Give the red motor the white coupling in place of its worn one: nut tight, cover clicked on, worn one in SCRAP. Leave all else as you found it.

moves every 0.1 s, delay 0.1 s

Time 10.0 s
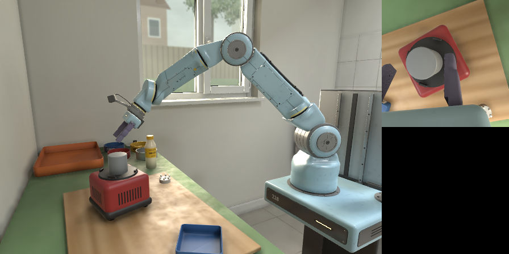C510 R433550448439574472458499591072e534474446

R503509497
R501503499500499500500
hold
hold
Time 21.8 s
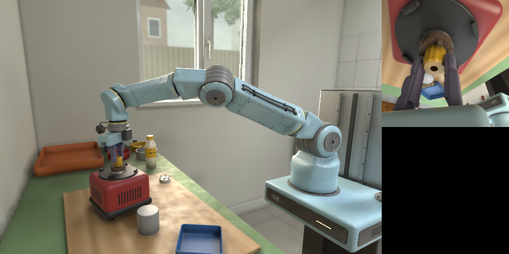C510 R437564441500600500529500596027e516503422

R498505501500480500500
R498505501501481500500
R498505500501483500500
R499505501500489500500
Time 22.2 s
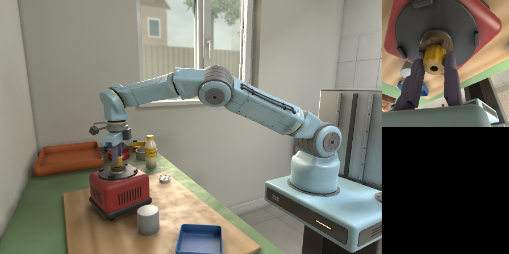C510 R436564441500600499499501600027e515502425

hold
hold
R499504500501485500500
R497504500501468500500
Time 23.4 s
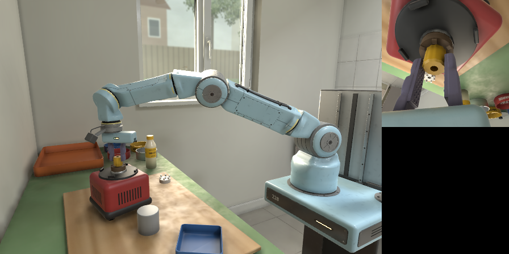C510 R433564437501600500400501494027e514504433

R502501496500443502500
R503501496500443502500
R504501497500443501500
R504501498500443501500
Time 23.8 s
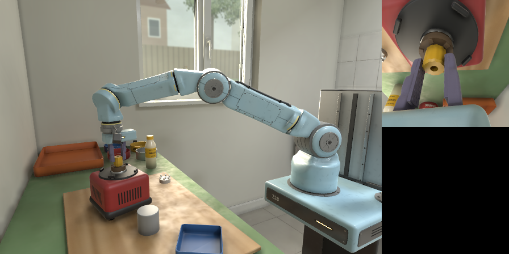C510 R435564434501600500439501421027e515501436

R505501500499443501500
R505501501499443501500
R505501503499444501500
R505501504499444501500
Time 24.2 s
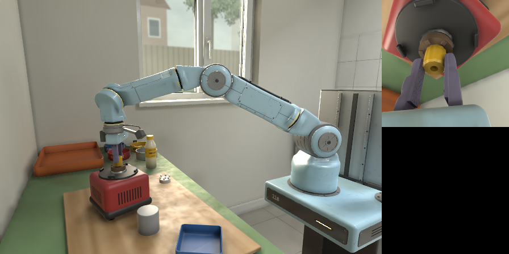C510 R437564434501600501508500400027e516497438

R504501505499444501500
R503502506499445501500
R502502507499445500500
R501502507499446500500
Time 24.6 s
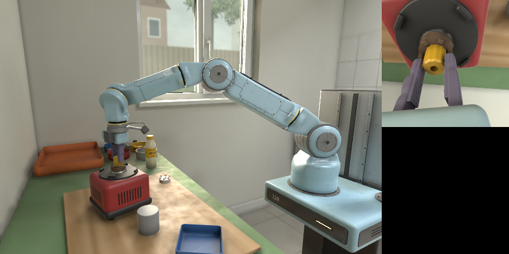C510 R439564435500600501579500439027e518494444

R500502507500446500500
R499502507500448500500
R498502507500452500500
R498502506500459500500
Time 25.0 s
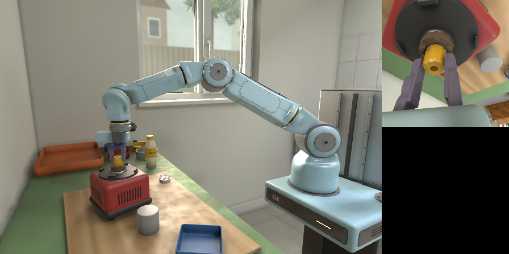C510 R440564438500600500597500522027e518494451

R498502505500472500500e498505511
R499502503500488500516
hold
hold
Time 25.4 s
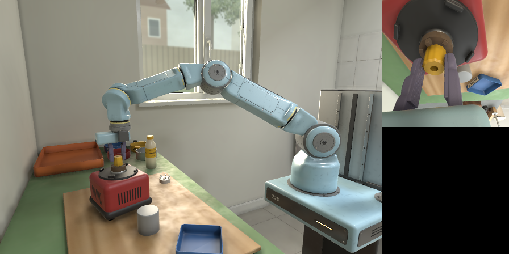C510 R439564439500600500585500553030e518495453

hold
hold
R502499499500509500500
R506499499500523500500
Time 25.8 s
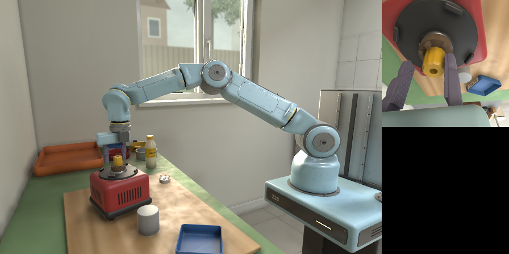C510 R439564439500600500586500551043e518495453

R507499496500536500500
R504499493499545500500
R501500491499549500500
R498500491500551500500
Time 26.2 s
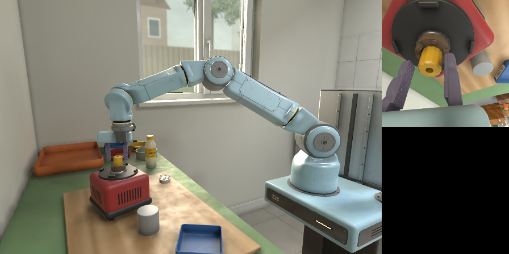C510 R442564437500600499600500496043e520492449

R496499491500553499500
R495500491500554499500
R493500493500555500500
R492500494500555500500
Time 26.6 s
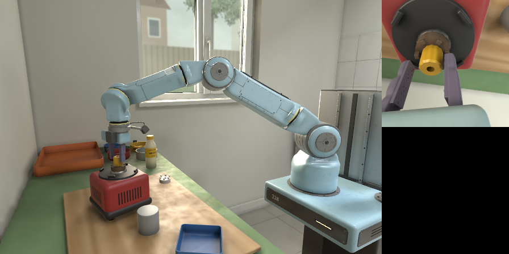C510 R440564434500600500574500432043e519493444

R491500496500555500500
R491500498500555500500
R491500500500555500500
R490501502499555500500
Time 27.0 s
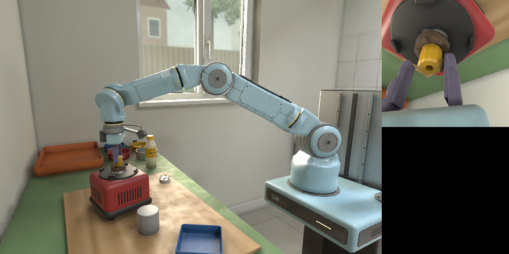C510 R436564432500600500489500401043e516499436

R491500504499555500500
R492500506500555499500
R494500507500555499500
R495501508500555500500
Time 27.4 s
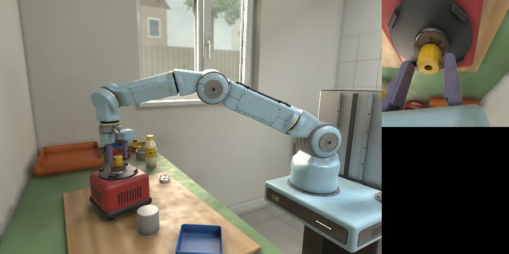C510 R432564434500600500419500441043e513505434

R498500509500555500500
R499500510499556500500
R501500510499556500500
R504500510500556500500
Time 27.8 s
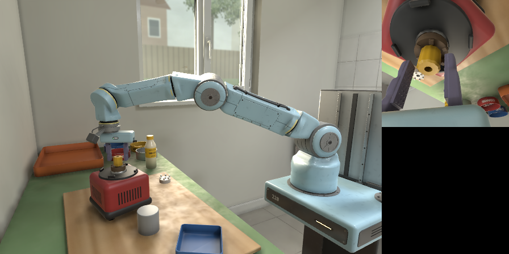C510 R431564439500600500402500521043e512506433

R505500507500552500500
R507500502500544500500
R507500500500533500460
R504500499500516500460
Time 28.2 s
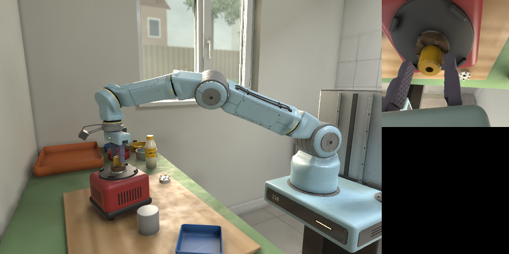C510 R434564441500600500440500580043e514503429

R501500500500504500460
R500500500500500500500
hold
R499500501
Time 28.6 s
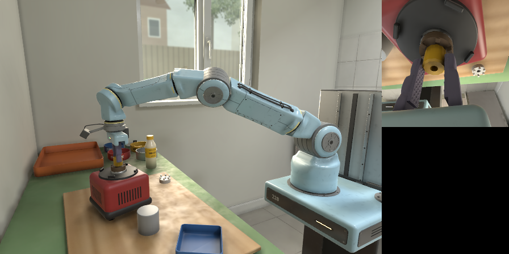C510 R435564440500600500447500585027e515503429

R499500501500494500500
R498500499500481500500
R497501498500466500500
R496501496500454500500
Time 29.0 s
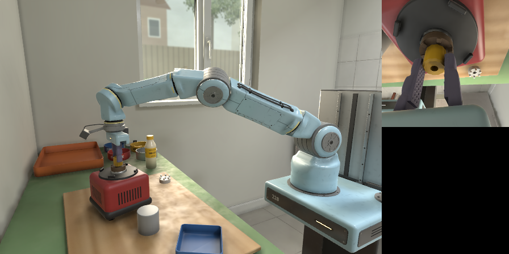C510 R434564440500600500437500578027e514503429

R497501495500447500500
R498501495500444500500
R499501495500444500500
R500501495500444501500
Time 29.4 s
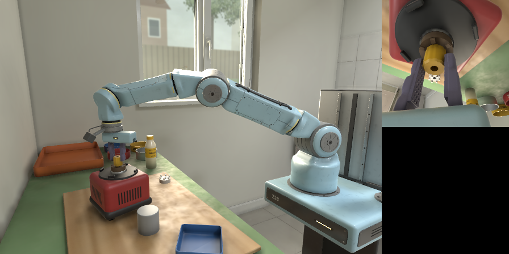C510 R433564437501600500400501503027e514503433

R501501495500445501500
R502501496500444501500
R503501496500444501500
R504501498500444501500
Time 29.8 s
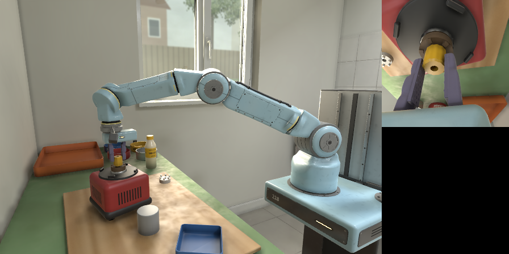C510 R434564435501600500423500436027e514502435

R505501499500444501500
R505501500500445501500
R505501501500444501500e504490515
R505501503500444501500
